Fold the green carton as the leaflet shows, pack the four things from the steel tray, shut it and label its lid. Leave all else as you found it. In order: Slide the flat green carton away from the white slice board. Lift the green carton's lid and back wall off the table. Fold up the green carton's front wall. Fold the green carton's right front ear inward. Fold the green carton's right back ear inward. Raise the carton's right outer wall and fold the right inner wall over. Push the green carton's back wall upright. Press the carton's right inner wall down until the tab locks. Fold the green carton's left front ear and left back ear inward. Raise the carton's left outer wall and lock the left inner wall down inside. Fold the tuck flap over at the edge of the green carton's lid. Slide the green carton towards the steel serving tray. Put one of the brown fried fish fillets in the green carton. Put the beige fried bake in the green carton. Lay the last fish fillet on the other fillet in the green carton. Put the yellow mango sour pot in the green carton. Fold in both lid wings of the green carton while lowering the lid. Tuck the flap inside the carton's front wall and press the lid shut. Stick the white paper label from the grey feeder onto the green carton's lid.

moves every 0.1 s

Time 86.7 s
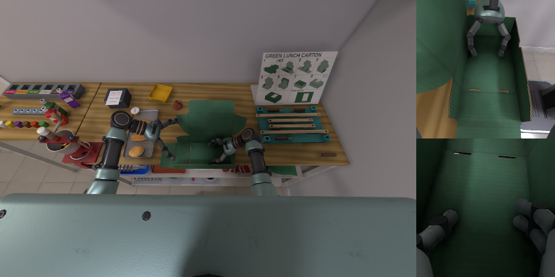C562 R507685329428569499490491599071t500455646i512544647m488543647e552628252 L466651329582557501501500400126t500597630i512403632m488403632e417624250 E501562

L479514478i500499499
Rt500496500m500502500 L469519494
Ri500499500m500501500 L464524507m500498499
Rt500501500i500497500m500497500 L468527512m500501500
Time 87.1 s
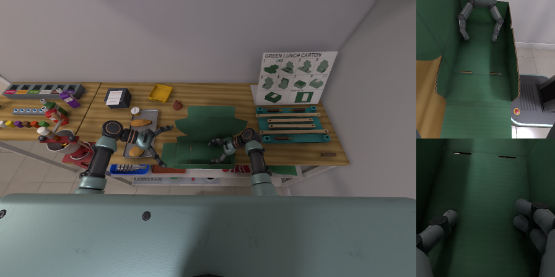C562 R508685329428570499490491599071t500456645i512544647m488544647e552628252 L455658325582557501501500400126t500598630i512403632m488401631e408621246 E501562

Rt500502500m500497500 L482533510
Rt500502500i500498500m500498500 L497540506
Rm500499500 L512541504
Ri500501500 L520535503t500499501m500501500
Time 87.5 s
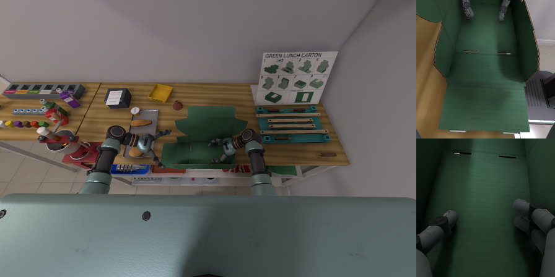C562 R508685329428570499490491599069t500457645i512542647m488544646e552628252 L452674328582557501501500400126t500598630i512403632m488405633e413623251 E501562

Rt500500501 L523523502t500496503i500502502m500502502
L521509501t500496503i500504502m500504502
Rt500499501i500501500m500499501 L520502500t500495504i500505503
Ri500501500 L519501500t500495504i500504502m500504503
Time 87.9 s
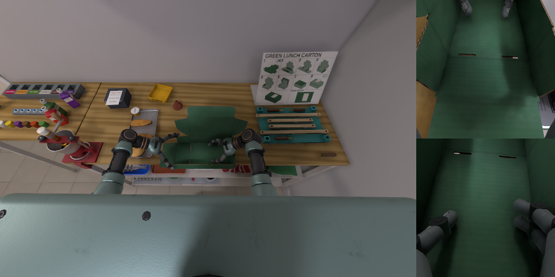C562 R507685329428570499490491599070t500457645i512542647m488544646e552628252 L461680328582557501501500400126t500594633i512406634m488409635e421625252 E501562

L511500501i500504503m500504504
Lt500499500i500508506m500504504
Lt500499500i500504502m500507504
Ri500501500 L504499501i500507505m500508505
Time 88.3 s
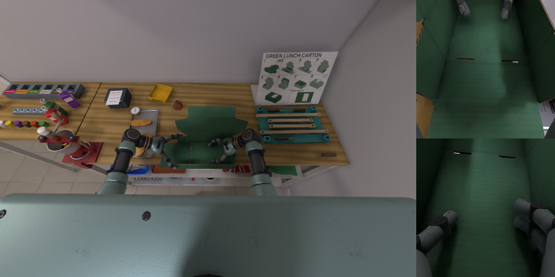C562 R508685329428570499490491599070t500456645i512543647m488544646e553628252 L463680328582557500500500400126t500594632i512412638m488413639e423626252 E501562

L503498501t500495503i500505502m500506503
L502498501t500494504i500505502
Li500502501m500501500
L502498501t500496503i500501501
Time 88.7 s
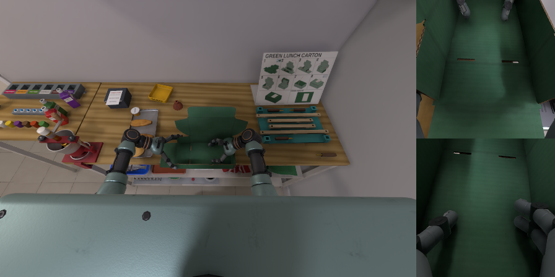C562 R508685329428570499490491599070t500456645i512543647m488544646e553628252 L463680328582557500500500400126t500592634i512417640m488418642e422626252 E501562

L501498501m500499499
Lt500498502m500502501
hold
L500499501i500502501m500503502
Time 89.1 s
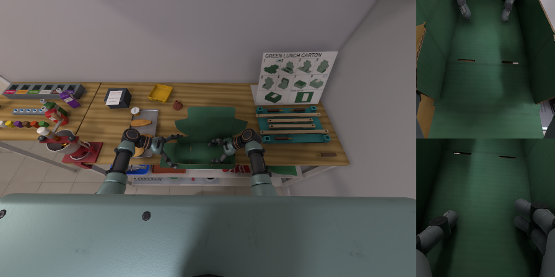C562 R507685329428570499490491599070t500456645i512543647m488544646e552628252 L463679328582557500500500400126t500590635i512417641m488419642e422626252 E501562

L500498501t500498501
L500498500t500497502i500502501m500502501
L499499500i500502501m500502501
hold
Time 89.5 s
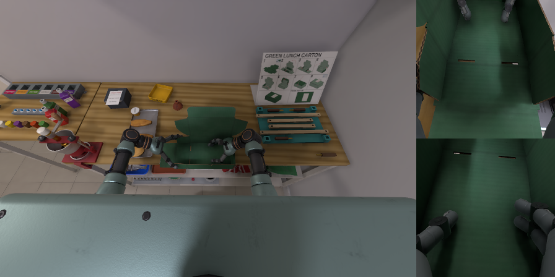C562 R507685329428570499490491599070t500456645i512543647m488544646e552628252 L463679328582557501501500400126t500588637i512418642m488421643e421626251 E501562

L500500501t500498501m500502501
L501500501i500501501
L502500501i500501501
L503500501t500499501
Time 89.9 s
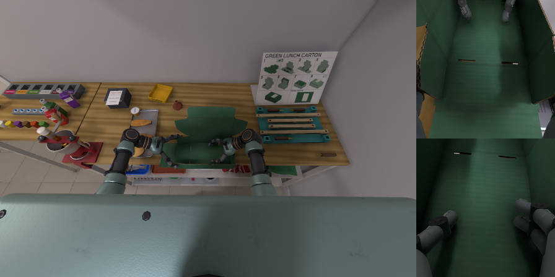C562 R507685329428570499490491599070t500456645i512543647m488544646e552628252 L463679328582557501501500400126t500587637i512419642m488422643e421626251 E501562

L503500501
L503500501m500502501
L504500500i500502501
L505500500t500498502
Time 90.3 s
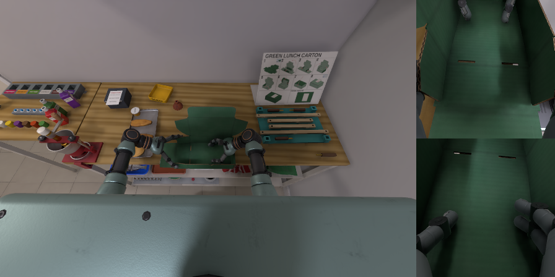C562 R508685329428570499490491599070t500456645i512543647m488544646e552628252 L463679328582557501501500400126t500587637i512420643m488422644e422626251 E501562

hold
Lt500497502i500502501m500502502
L503501501t500496502i500503501m500503502
Lt500496502i500503502m500504502
